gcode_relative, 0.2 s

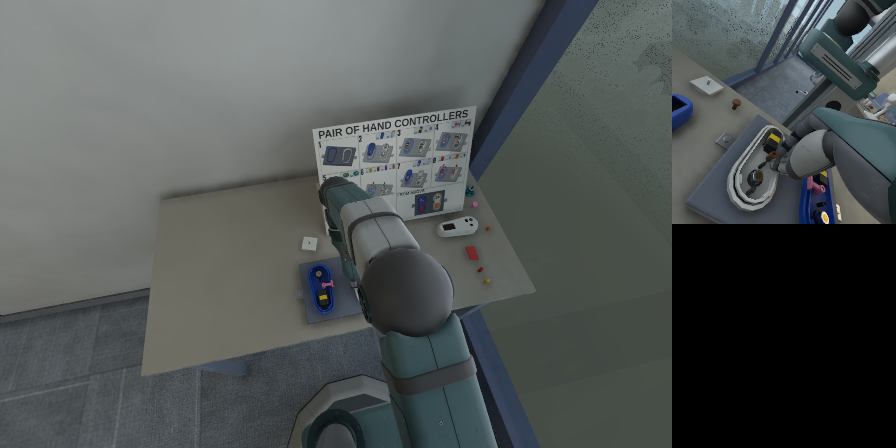R 63 475 43, 9 -8 -99, -9 -99 7, 0, tips 15 38 124, 16 57 125, 6 44 69. Base. Head 77 60. Camera -45 238 764, 11 48 -87, 98 -22 0

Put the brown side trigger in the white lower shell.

G91 G1 X0.0 Y0.0 Z0.0 A0.0 B0.0 C0.0 S1.2
M100 (thumb) 0.0 -2.1 0.2
M100 (index) -0.1 1.2 0.2
